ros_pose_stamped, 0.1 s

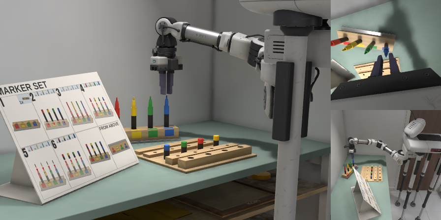R 836 -114 172, -1 1 -100, -1 -100 -1, 18. Base. Camera -597 1136 429, 74 -65 -17, -66 -76 1
pose: {position: {x: 0.8359, y: -0.1141, z: 0.1718}, orientation: {x: -1.000, y: 0.004, z: 0.006, w: 0.007}}
gripper: {position: 0.0178}
base: {forward: 0.0000, left: 0.0000, turn_left: 0.000}

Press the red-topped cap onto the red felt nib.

pose: {position: {x: 0.8164, y: -0.1091, z: 0.1858}, orientation: {x: -1.000, y: 0.004, z: 0.006, w: 0.007}}
gripper: {position: 0.0338}
